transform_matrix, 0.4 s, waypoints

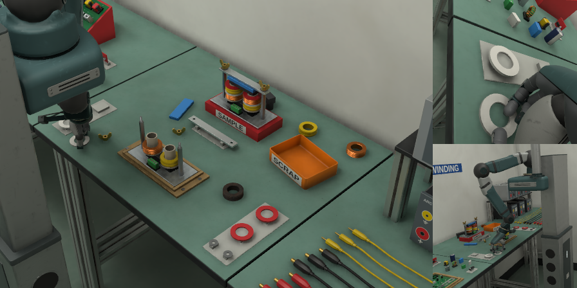R 219 238 -1, -5 -6 -100, 60 80 -8, 10, tips 17 28 107, 18 63 107, 6 44 74. Base. Camera -419 -1095 1136, 50 60 -62, 76 -65 -1
matrix: -0.799 0.599 -0.048 0.219 0.601 0.797 -0.062 0.238 0.001 -0.079 -0.997 -0.001; gripper: 0.010; thumb: 0.017 0.028 0.107; index: 0.018 0.063 0.107; middle: 0.006 0.044 0.074
base: 0.000 0.000 0.000

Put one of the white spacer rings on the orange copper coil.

matrix: -0.807 0.590 -0.014 0.212 0.590 0.807 -0.024 0.234 -0.003 -0.027 -1.000 0.004; gripper: 0.012; thumb: 0.018 0.028 0.107; index: 0.017 0.069 0.109; middle: 0.006 0.043 0.073
